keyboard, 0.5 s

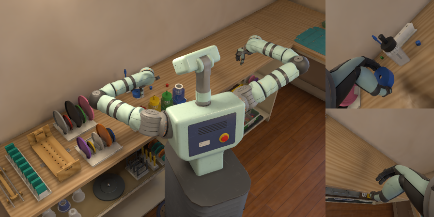R 452 1159 1660, 0 100 1, -23 -1 97, 30, tips 13 18 104, 20 61 105, 6 61 105. L -143 1240 1468, -1 100 0, 72 1 -70, 49, tips 13 -9 104, 20 -70 105, 6 -70 105. Base. Camera 1361, 0 68 73, 100 0 0

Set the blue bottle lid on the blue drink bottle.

R> x1 L> d103 r44 w22 e10 x15
